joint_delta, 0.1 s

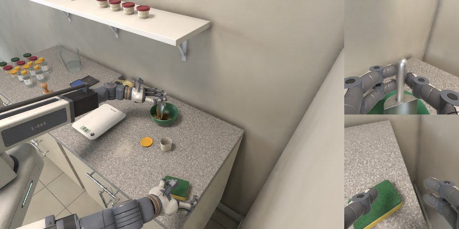R joints -19 78 20 28 -28 58, 619 89 92, 66 47 -58, 56 -83 -4, 64, tips 0 -41 145, 12 40 147, -12 40 147. L joints 51 75 102 88 -57 -7, 606 535 145, 98 -11 -17, -10 -99 9, 7, tips 0 12 145, 12 -13 146, -12 -12 146. Torso joints 685. Camera 530 -238 735, 11 74 -67, 99 -15 0

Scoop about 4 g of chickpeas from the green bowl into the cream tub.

R500500500500500500499t500500500i500500500m500500500 L483545510361510648493t500472484i500527486m500524487
